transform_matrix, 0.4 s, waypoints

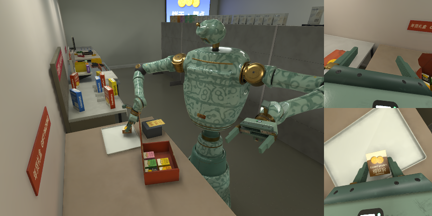R 394 -427 53, 34 -32 -88, -69 -72 -1, 54. L 514 381 355, 97 -12 -22, -16 -96 -21, 110. Base. Camera 1104 552 742, -67 -62 -42, -67 74 -1
right matrix: 0.637 -0.691 0.342 0.394 -0.613 -0.723 -0.319 -0.427 0.468 -0.006 -0.884 0.053; gripper: 0.054
left matrix: 0.189 -0.164 0.968 0.514 -0.235 -0.965 -0.118 0.381 0.953 -0.206 -0.221 0.355; gripper: 0.110
base: 0.000 0.000 0.000

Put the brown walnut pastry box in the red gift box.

right matrix: 0.641 -0.685 0.346 0.383 -0.608 -0.729 -0.315 -0.368 0.468 -0.008 -0.884 0.111; gripper: 0.053
